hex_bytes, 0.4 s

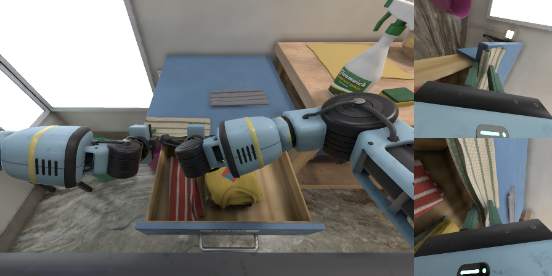R -31 440 362, 0 58 82, 0 -82 58, 22. L -193 445 362, 0 58 81, 0 -81 58, 22. Base. Head 0 52. Camera 571, 0 79 62, 100 0 0

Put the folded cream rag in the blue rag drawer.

7F77F17CB800800800EE48008027CF80C801803E2C800800800800800
